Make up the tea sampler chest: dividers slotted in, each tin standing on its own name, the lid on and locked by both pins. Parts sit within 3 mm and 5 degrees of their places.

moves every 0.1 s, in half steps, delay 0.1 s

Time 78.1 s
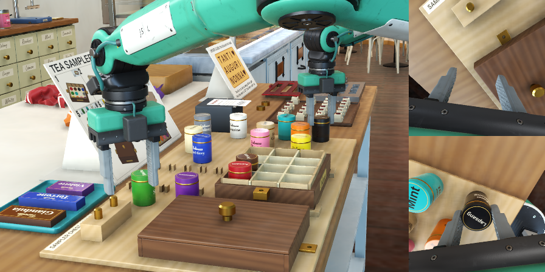C515 R570596636500600500598500522043e652520677 L466579480499600500589500545063e524499411

hold
R502482499500500500490
R502462499
R499430498
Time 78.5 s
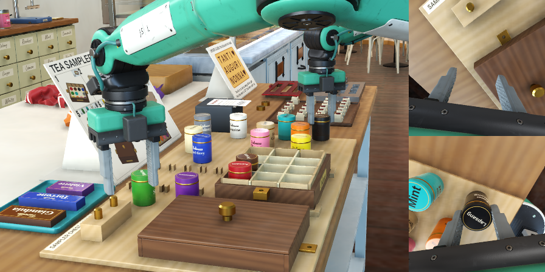C515 R570594636500600500598500521043e652520677 L466579480500600500589500545063e524499411

R499408494
R486404474500498500500
R470420448500496500500
R452452424500494500500e411468497
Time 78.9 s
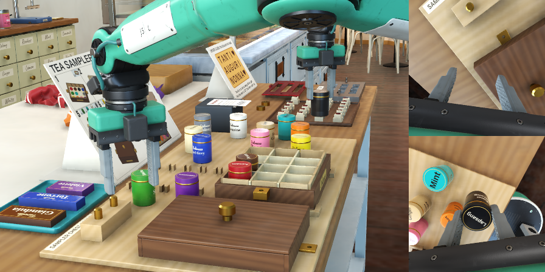C515 R568577633500600500598500522043e652517677 L466579480499600500589500545063e524499411

R442480411500492500500
R441494405500490500500
R441498402500490500500
R442498404500490500500e381482468
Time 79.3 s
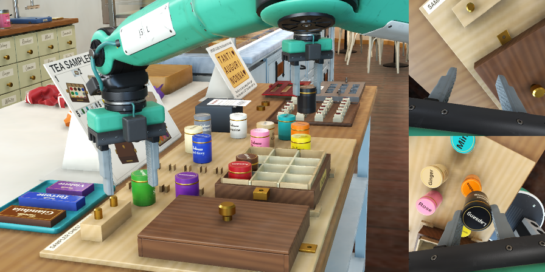C515 R557573615500600500596500528043e632511675 L465579480500600500589500545063e524499411

R440498403498490501500e383484460
R441498405498490501500e389488454
R441498405498490501500e391492446
R441498405501490502500
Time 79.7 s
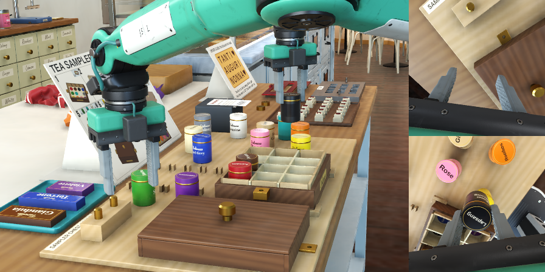C515 R544573595501600500594499535043e607508666 L466579480499600500589500545063e524499411

R442498404501490502500
R442498404498490501500
R442498407498490501500
R445500412499490503500e419500423
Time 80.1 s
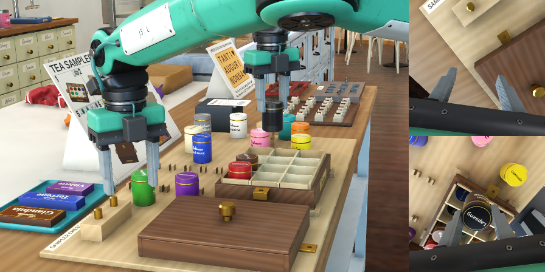C515 R531573575501600500591499541043e586507653 L466579479500600500589500545063e524499411

R450504420499492503500e431502428
R464510442e453506447
R479516466498498501500
R492512486
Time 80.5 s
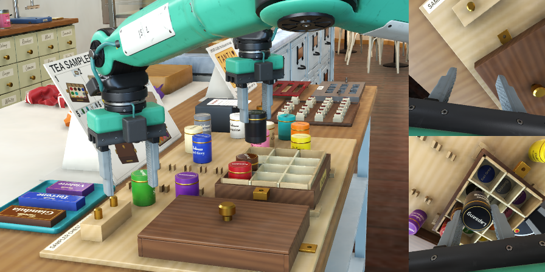C515 R522575560500600500589500545043e572507639 L465580479500600500589500545063e524499411

R501508497
hold
R503500501
hold
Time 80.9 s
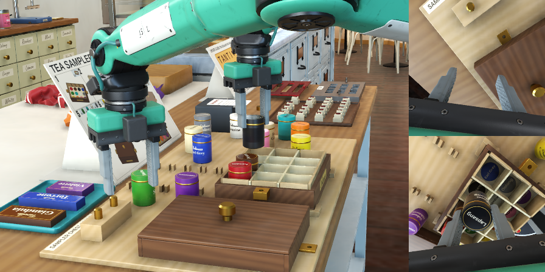C515 R521577559500600500589500546043e571508637 L466579479500600500589500545063e524499411

hold
hold
hold
R504498502
R505498504
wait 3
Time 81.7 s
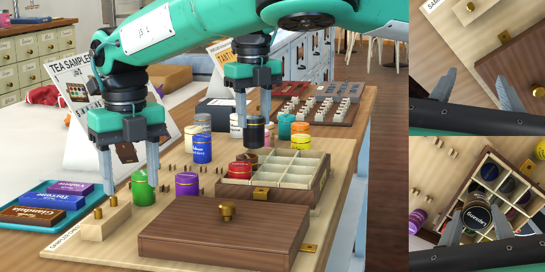C515 R521577559500600500589500546043e571509637 L466579479500600500589500545063e524499411

R501514502
R501534502
R501558502
R501568502
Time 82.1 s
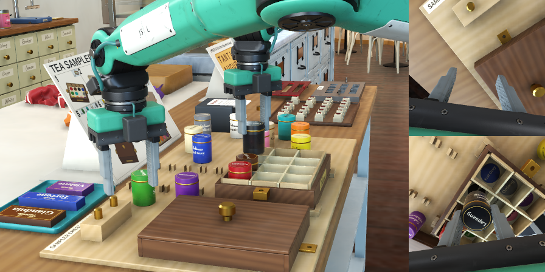C515 R521581559500600500589500546043e571510637 L466579479500600500589500545063e524499411

R503560501
R503542501
R503522501
R503510501
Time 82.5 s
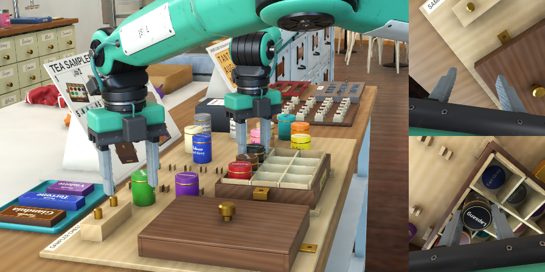C515 R521593559500600500589500546043e569517637 L466580479500600500589500545063e524499411

hold
R501500502502500499512
hold
R503498501500500500500
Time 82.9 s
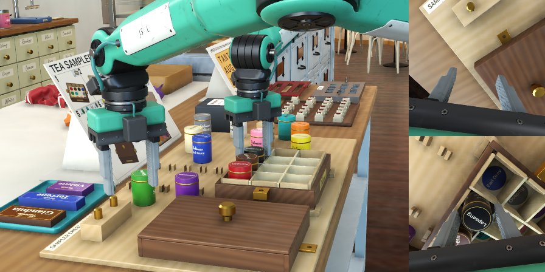C515 R521594559500600501589499546055e569518636 L466579479499600500589500545063e524499411

hold
hold
hold
R501482502
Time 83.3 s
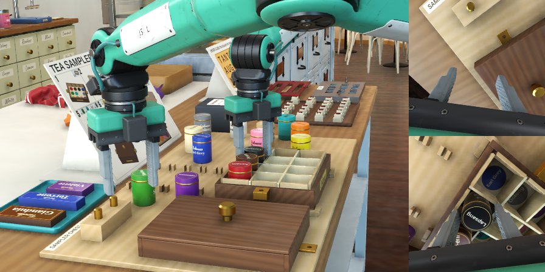C515 R521594559500600500589500546055e569518636 L466579479500600500589500545063e524499411

R499462506
R487446525
R471444549500500500503
R454462574e518484522
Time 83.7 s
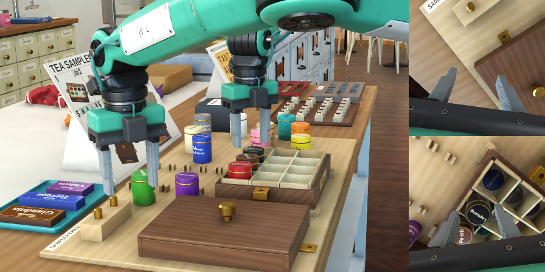C515 R520587561500600500589500546055e570515638 L466580479500600501589500545063e524499411

R442484593e518496522
R438498600e517504520
R438502600500500500504e515510517
R438500598e508508509
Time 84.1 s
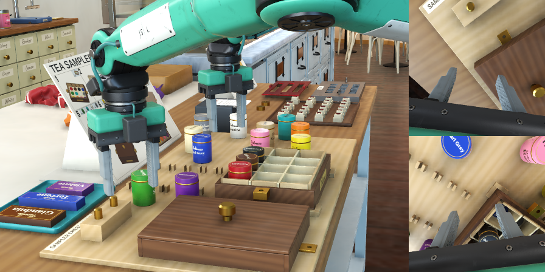C515 R507583581501600500589499546062e574513643 L466580480500600500589500545063e524499411

R444502592
R457506571
R471510549
R484510524
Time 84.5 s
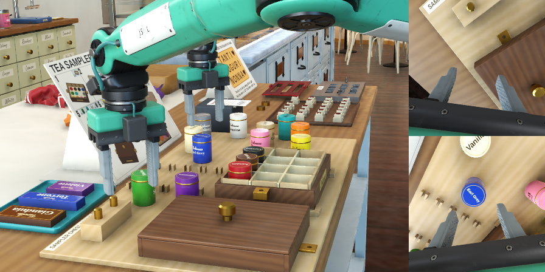C515 R496584598501600500589499546062e576515644 L466579480499600500589500545063e524499411

R495506510
R501504502
R503500501
hold
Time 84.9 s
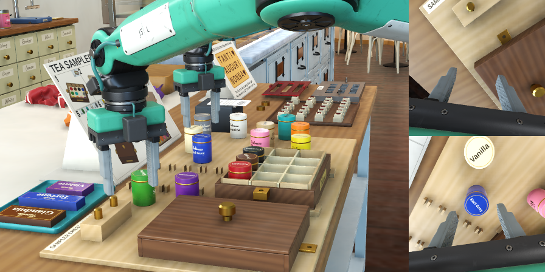C515 R494585600501600500589499546062e575516644 L466579479500600500589500545063e524499411

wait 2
R503510501
R503522501499500503497
R503538501
R501542502
